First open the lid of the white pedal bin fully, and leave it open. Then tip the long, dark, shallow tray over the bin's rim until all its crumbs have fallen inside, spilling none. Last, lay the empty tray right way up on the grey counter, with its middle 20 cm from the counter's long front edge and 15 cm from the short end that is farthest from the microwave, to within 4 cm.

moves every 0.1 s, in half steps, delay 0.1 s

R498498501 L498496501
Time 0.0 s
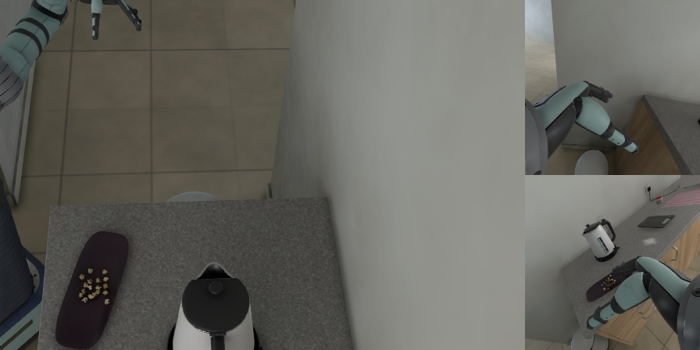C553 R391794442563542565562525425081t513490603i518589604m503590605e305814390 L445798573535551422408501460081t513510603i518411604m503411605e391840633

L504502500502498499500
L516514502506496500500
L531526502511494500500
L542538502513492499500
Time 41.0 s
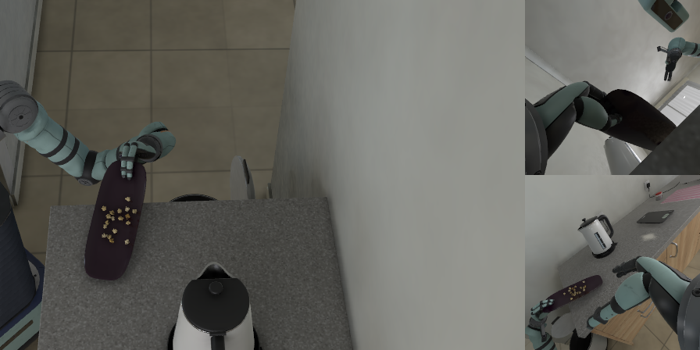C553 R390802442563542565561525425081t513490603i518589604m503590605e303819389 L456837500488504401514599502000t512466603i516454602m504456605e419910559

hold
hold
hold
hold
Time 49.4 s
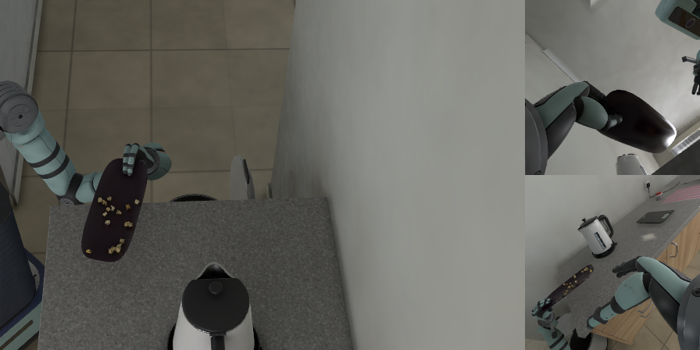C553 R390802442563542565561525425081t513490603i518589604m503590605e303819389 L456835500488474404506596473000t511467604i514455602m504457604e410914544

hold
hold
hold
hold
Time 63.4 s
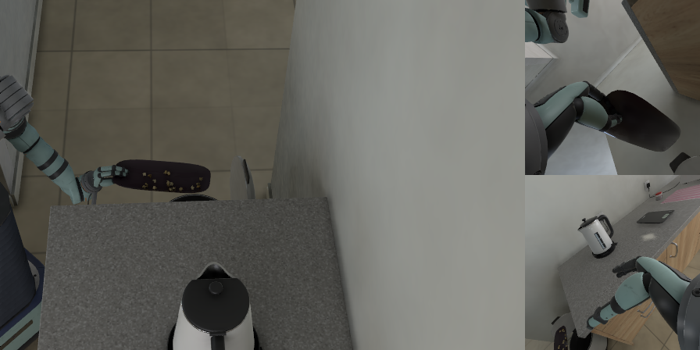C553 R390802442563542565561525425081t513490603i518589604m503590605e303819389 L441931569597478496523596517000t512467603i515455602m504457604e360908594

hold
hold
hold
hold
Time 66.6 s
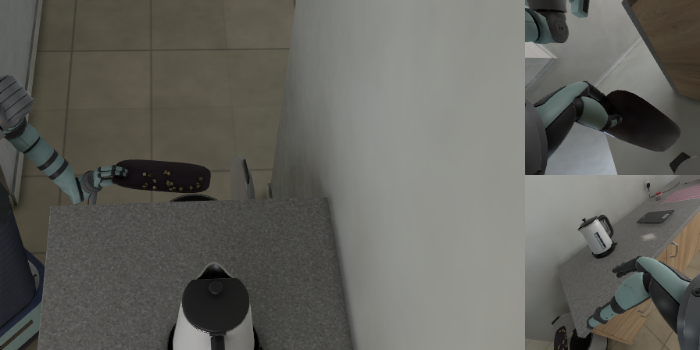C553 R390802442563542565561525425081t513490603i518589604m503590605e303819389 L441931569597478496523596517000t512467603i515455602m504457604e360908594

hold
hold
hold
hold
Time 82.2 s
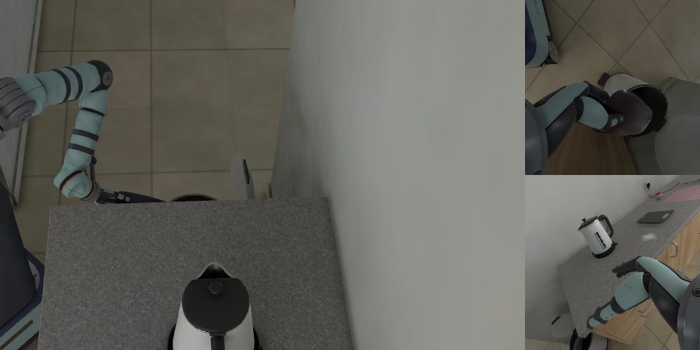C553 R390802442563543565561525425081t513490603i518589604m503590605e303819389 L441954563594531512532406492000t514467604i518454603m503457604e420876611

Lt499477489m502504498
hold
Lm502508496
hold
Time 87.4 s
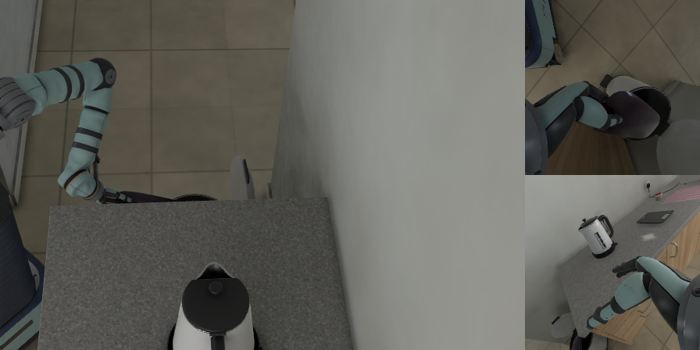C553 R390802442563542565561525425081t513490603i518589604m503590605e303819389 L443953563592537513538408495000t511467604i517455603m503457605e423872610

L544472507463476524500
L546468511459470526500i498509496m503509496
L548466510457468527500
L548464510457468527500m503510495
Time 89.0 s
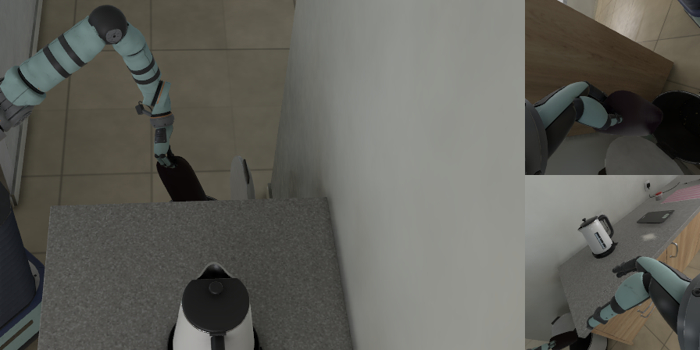C553 R391802442563543565561525425081t513490603i518589604m503590605e303819389 L473915573538592496511500599000t512466604i517455603m503457606e436807587

L494454507485492500500
L495480504493496499500
Lm500514491
hold
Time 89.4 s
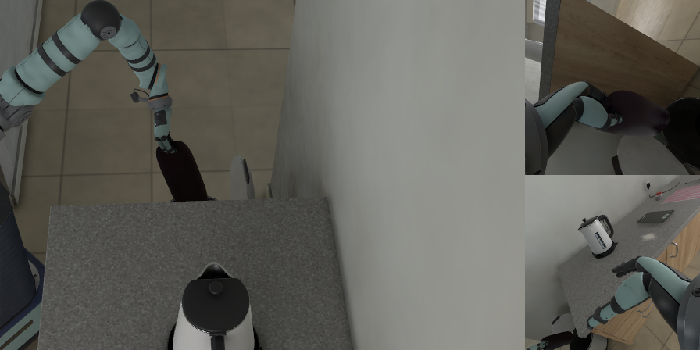C553 R390802442563543565561525425081t513490603i518589604m503590605e303819389 L473905574538592488502512599000t512466604i517455603m504457606e433802585

hold
hold
hold
L494496500
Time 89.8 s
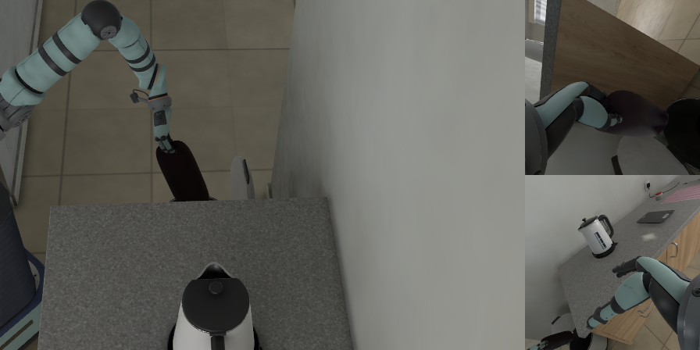C553 R391802442563543565561525425081t513490603i518589604m503590605e303819389 L473905574538592488502513599000t512466604i517455603m504457605e433802585

hold
hold
L497496499
hold
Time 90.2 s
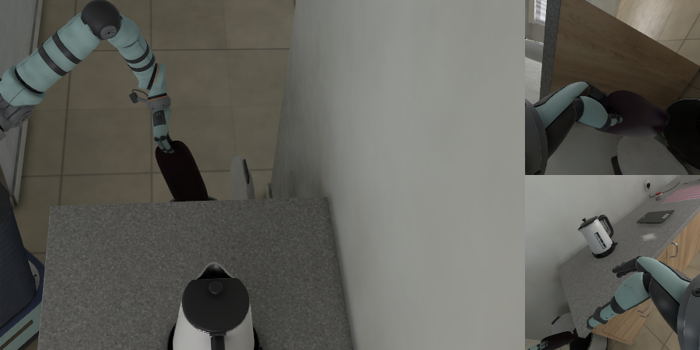C553 R391802442563543565561525425081t513490603i518589604m503590605e303819389 L473905575538592488502513599000t512466604i517455603m504457605e433802585

L498494501
L498486501496498500500
L499478503490494496500
L501468502484492492500
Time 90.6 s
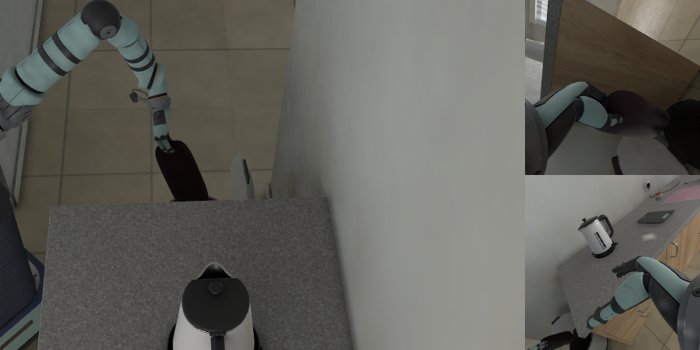C553 R391802442563543565561525425081t513490603i518589604m503590605e303819389 L473905574538592487502513599000t512466604i517455603m504457605e433801585

L503458503481490491500
L504452505476488490500
L503448503469488489500
L505446502466488491500
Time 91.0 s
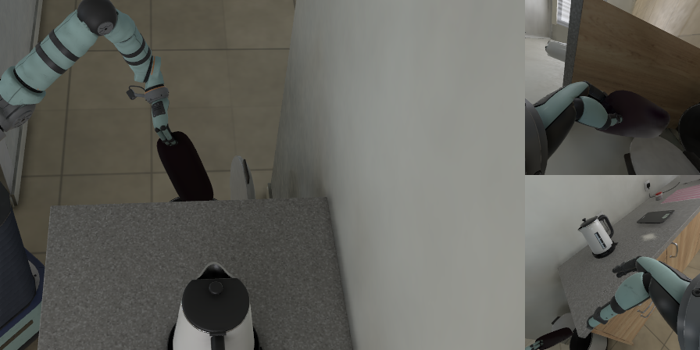C553 R391802442563543565561525425081t513490603i518589604m503590605e303819389 L474896575545586477495528596000t512466604i517455603m504457605e431799586

L505446502466490492500
L504446500465492493500
L504446498463492494500t504475488i500512495
L505446496463494494500
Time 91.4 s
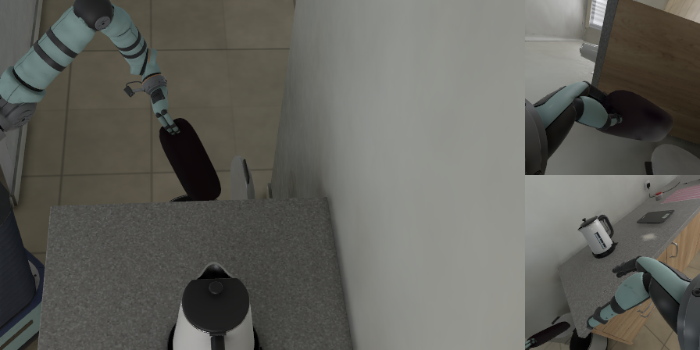C553 R391802442563543565561525425081t513490603i518589604m503590605e303819389 L475885575552576460490551585000t512466604i517455603m504457605e429799589

L505448496465496493500
L504450494463498494500i499511495
L503450492463498494500
L502448490463500494500
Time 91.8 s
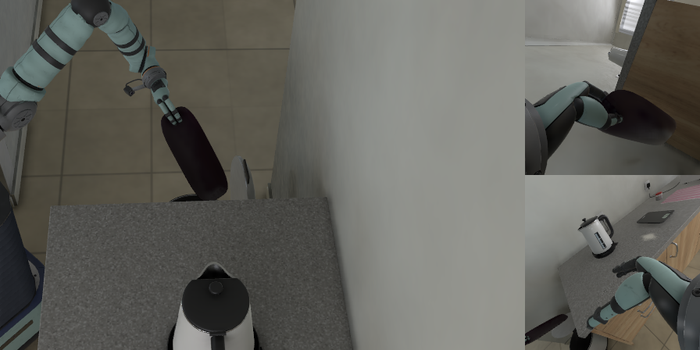C553 R391802442563543565561525425081t513490603i518589604m503590605e303819389 L477873573556560444489573568000t513466604i519455604m504457605e427800593

L502448488464502491500
L500450485465502489500
L501450482466500486500
L500450480467500483500
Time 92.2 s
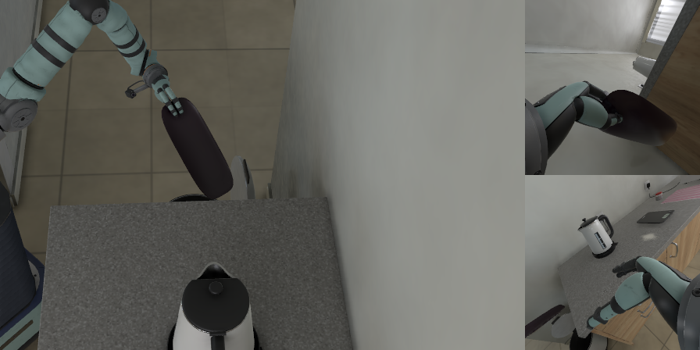C553 R391802442563543565561525425081t513490603i518589604m503590605e303819389 L478863571559543431493587549000t513466604i519455604m504457605e425801596

L499452477469502478500
L497456473472500475500
L498456470472498475500
L495456463474500474500
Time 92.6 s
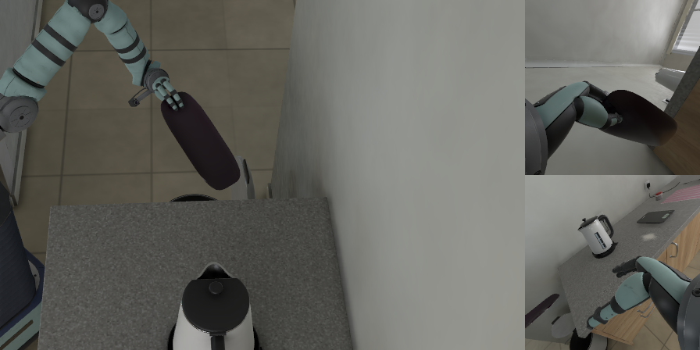C553 R391802442563543565561525425081t513490603i518589604m503590605e303819389 L479851565563514424508597525000t513466604i519455604m504457605e424803600

L493456453476502473500
L490456441474506474500t504475488
L485458428475512478500
L480466417479518485500
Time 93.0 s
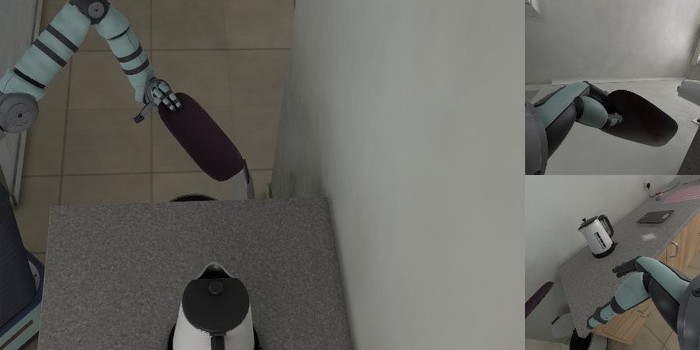C553 R391802442563543565561525425081t513490603i518589604m503590605e303819389 L478842554562487423527596505000t513466604i519455604m504457605e424807603

L478472412485522491500
L475480411492526497500
L474488411497528503500
L474496413502530506500
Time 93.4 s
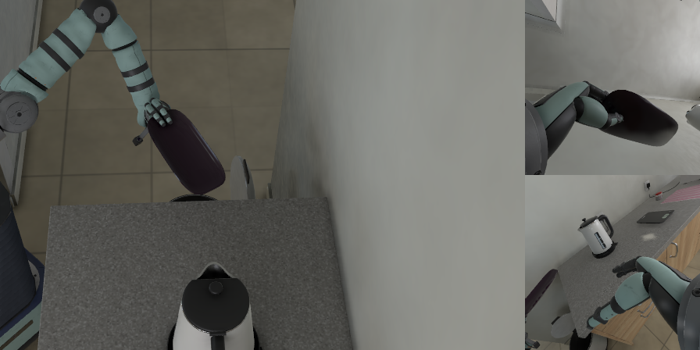C553 R391802442563543565561525425081t513490603i518589604m503590605e303819389 L474835535548473416534593489000t513466604i519455604m504457605e429813602

L473502416506532508500
L474504418508530510500
L475506419508528508500
L477510425509528507500t505475487i497511494
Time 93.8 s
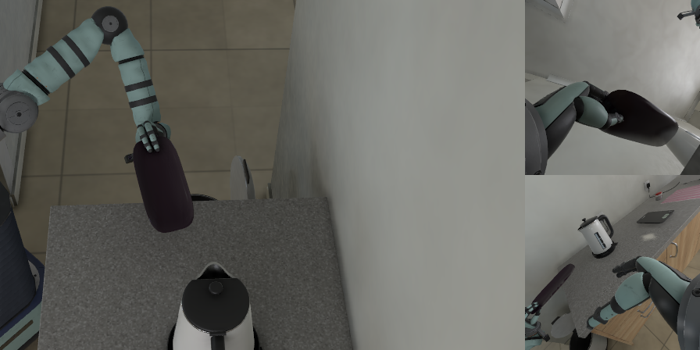C553 R391802442563543565561525425081t513490603i518589604m503590605e303819389 L469836517532476408527595484000t513466604i519455604m504457605e435821600

L480518432512526508500
L484528451512520508500
L487538469514512507500t504476488i500514493
L494540485515506505500
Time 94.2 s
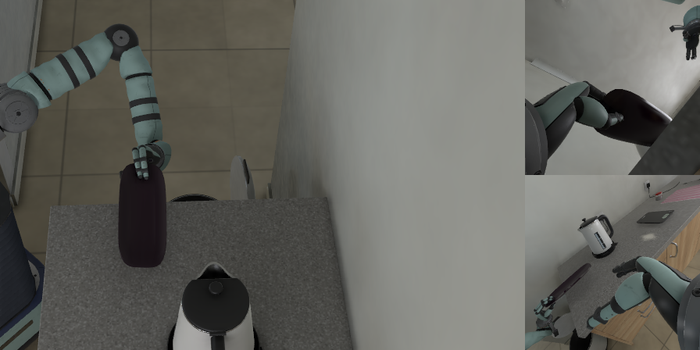C553 R391802442563543565561525425081t513490603i518589604m503590605e303819389 L464840500513484402518597486000t514466604i516453603m504458605e441831597

L497534497512502503500i502516493m501512493
L498524501512500503500
L498516501510500504500t501476488i502516492m501510494
L498510501508500503500i502516492m501508495
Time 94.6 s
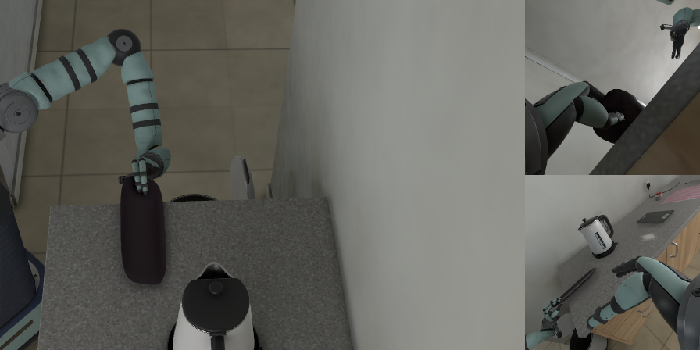C553 R391802442563543565561525425081t513490603i518589604m503590605e303819389 L463848498511493401514599494000t515466604i514454603m503460604e442834597

L498508501507500501500t500476488i500515492
L498506501507500501500i498512494m500512492
L496504502507500501500m498516490
hold
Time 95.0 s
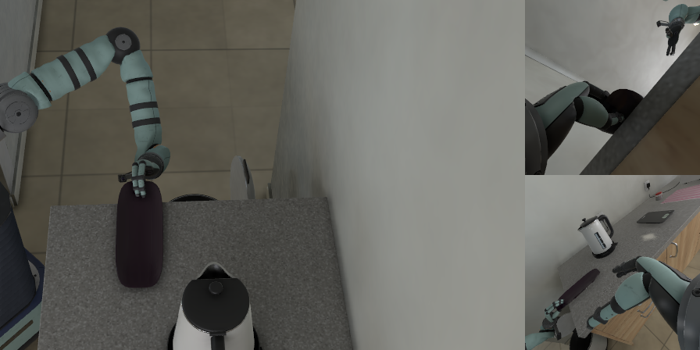C553 R391802442563543565561525425081t513490603i518589604m503590605e303819389 L463851498511500401512599501000t515467604i519455603m506457605e442833597

Li501513493m500514491
hold
Li502514493m501513492
Lt502481492i502511495m501510495
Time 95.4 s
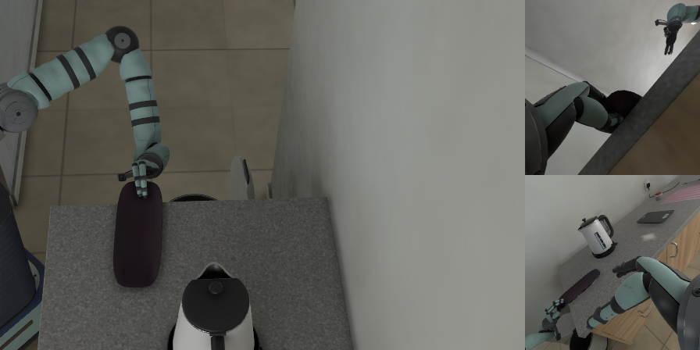C553 R390802442563542565561525425081t513490603i518589604m503590605e303819389 L463852498511502401512599503000t513466604i514455602m503457605e441832597

Lt500493498i500504499m500504499
L497496503t499500500i498500500m500499500
L498496505t500501500i499499500
L499496507499500503500t500501499i499498499m500498499
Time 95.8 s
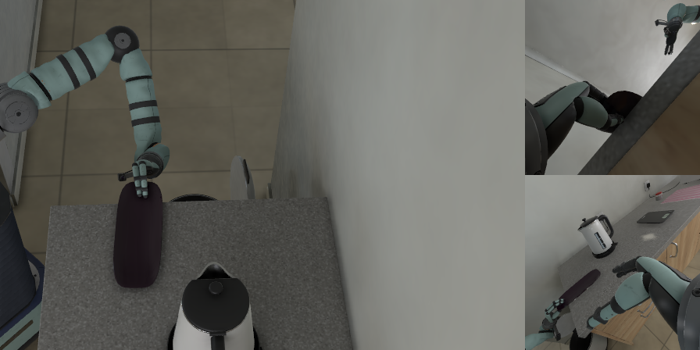C553 R391802442563543565561525425081t513490603i518589604m503590605e303819389 L463852498511502401512599503000t513468605i515455603m503456606e441832597

L496496510t500501499i499497499m500498499
L495494515501500502500t500506500i499493501m500493500
L493492525500500504500t500513500i499485503m500487501
L491492534501500508500t500516500i501480503m500484501
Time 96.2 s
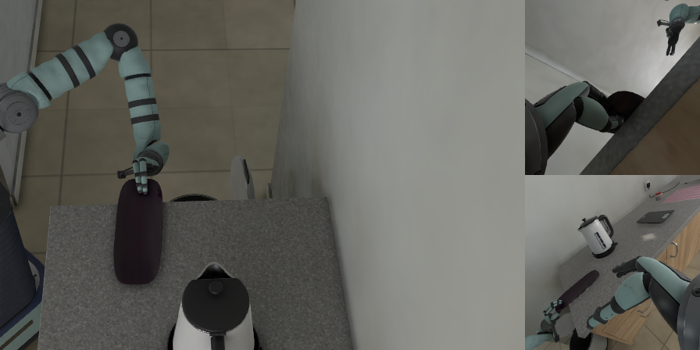C553 R391802442563543565561525425081t513490603i518589604m503590605e303819389 L463852501511502401510599503007t513471604i514451603m503452605e440830598

L489492541506500510500t500514500i502482502m500489500
L488492544514498512500i501490500m501491499
L488498538520498511500i503497500m501494499
L488502529524500510500i502501500
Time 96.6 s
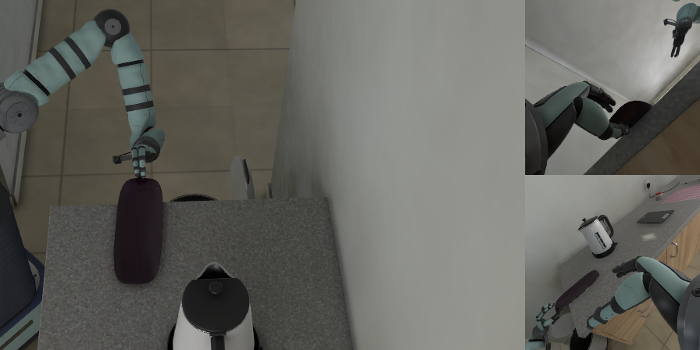C553 R391802442563543565561525425081t513490603i518589604m503590605e303819389 L461851509511508401503600509041t513487605i515430606m503437606e434820601

L491506521526500506500i502503500m500498500
L494508516530500505500
L494510511530500505500
L495510504529500503500
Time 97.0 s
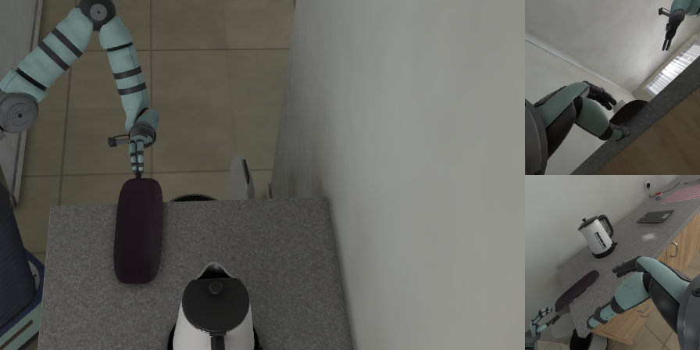C553 R391802442563543565561525425081t513490603i518589604m503590605e303819389 L459853514511529405497596529044t513489605i517432606m504433605e427808601

L498508490525500503500
L500504478518500501500
L501500467509500501500
L503496460
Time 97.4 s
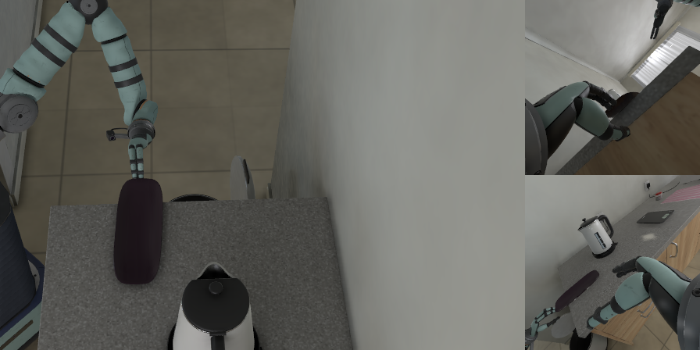C553 R390802442563543565561525425081t513490603i518589604m503590605e303819389 L459856513510546412495589546044t513489605i518433605m504432605e425803599

L502496458
L502496458
L503496460
L503496460
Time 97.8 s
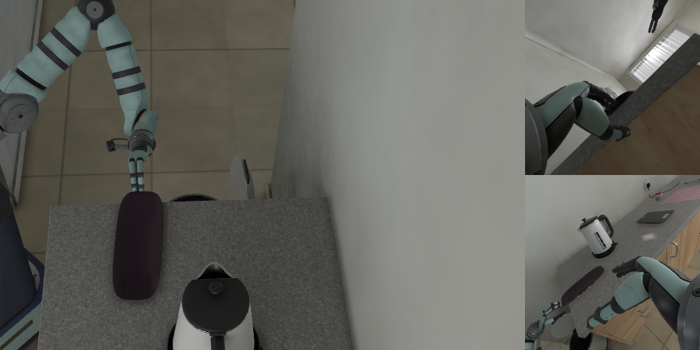C553 R391802442563543565561525425081t513490603i518589604m503590605e303819389 L460857503510547412494588547044t513489605i518433605m504432605e429808599

L501496465
L500494474
L499494487
hold
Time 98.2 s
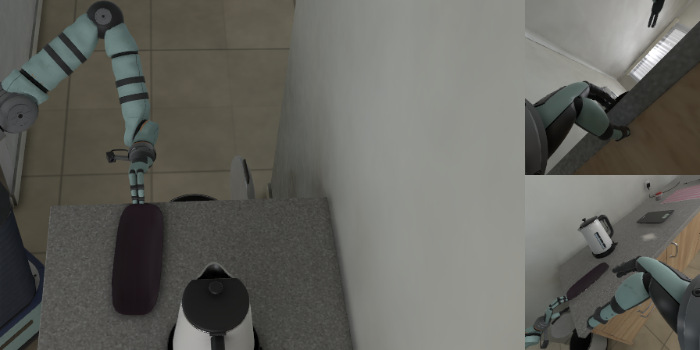C553 R391802442563543565561525425081t513490603i518589604m503590605e303819389 L461856495510547412494588547044t513489605i518433605m504432605e433815599

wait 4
L499498503
hold
hold
hold
L497494514t500505500i500494500m500494500
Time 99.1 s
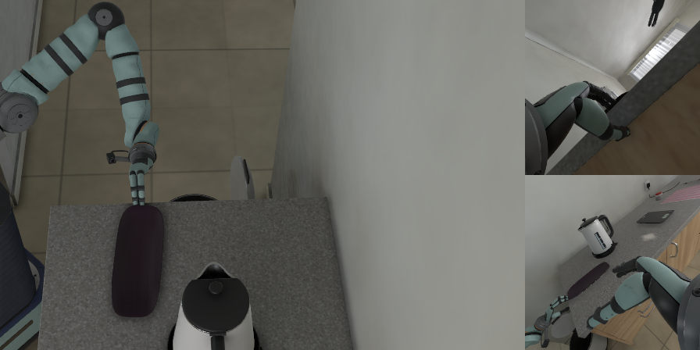C553 R390802442563543565561525425081t513490603i518589604m503590605e303819389 L461856495510547412494588547044t513489605i518433605m504432605e433815599

L495490528t500511500i500489500m500489500
L492484542t500516500i500484500m500485500
L491478551t500517499i500484499m500483500
L491474556e462456503
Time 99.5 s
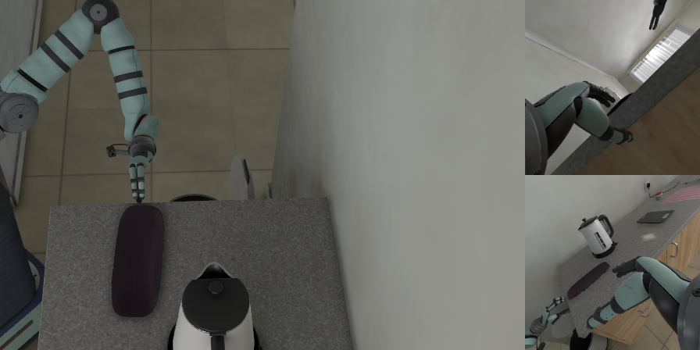C553 R391802442563543565561525425081t513490603i518589604m503590605e303819389 L461855501510547412494588547065t512499605i518421606m503422605e429809599

L492470558
L493468555
L492470547
L493476535
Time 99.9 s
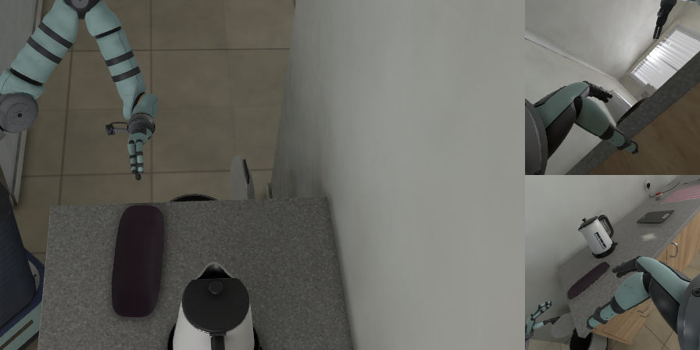C553 R390802442563542565561525425081t513490603i518589604m503590605e303819389 L459850512510547412494588547081t512510603i518411604m503410605e419798599

L495482524
L497488512
hold
hold
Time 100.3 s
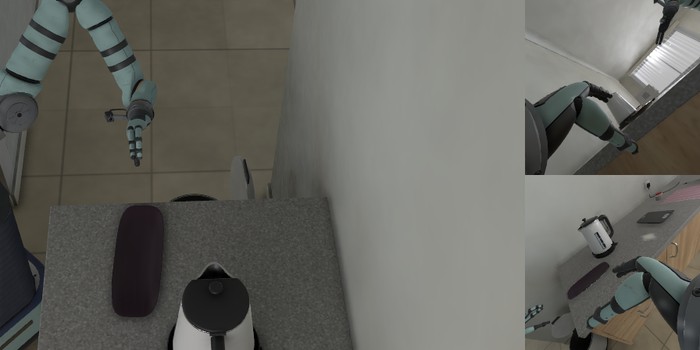C553 R390802442563542565561525425081t513490603i518589604m503590605e303819389 L458846519510547412494588547081t512510603i518411604m503410605e414794598

hold
hold
hold
hold
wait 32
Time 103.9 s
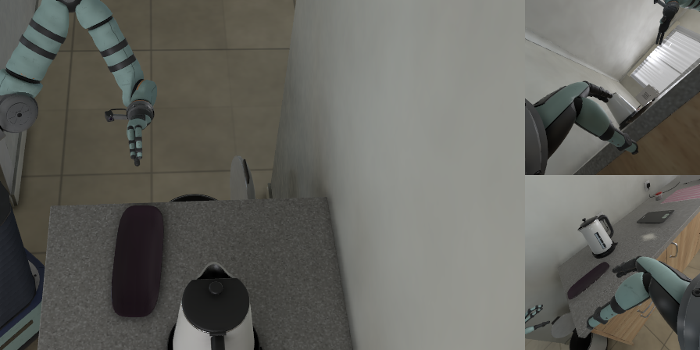C553 R390802442563543565561525425081t513490603i518589604m503590605e303819389 L458846519510547412494588547081t512510603i518411604m503410605e414794598

hold
hold
hold
hold
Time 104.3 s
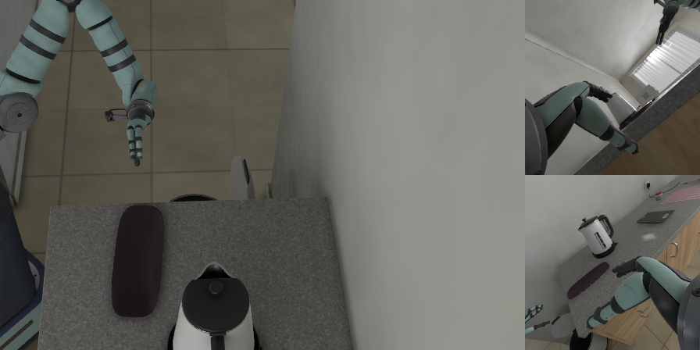C553 R390802442563543565561525425081t513490603i518589604m503590605e303819389 L458846519510547412494588547081t512510603i518411604m503410605e414794598

hold
hold
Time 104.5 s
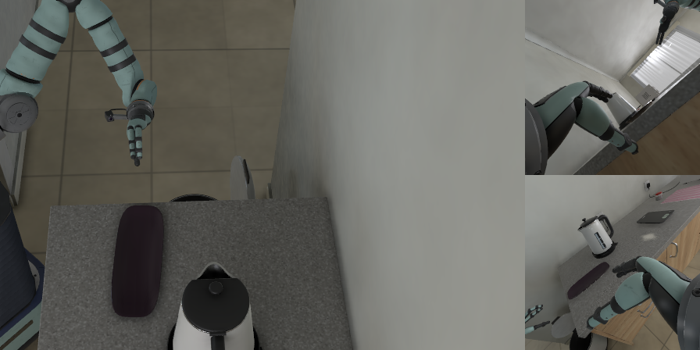C553 R390802442563543565561525425081t513490603i518589604m503590605e303819389 L458846519510547412494588547081t512510603i518411604m503410605e414794598

hold
hold
hold
hold
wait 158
done
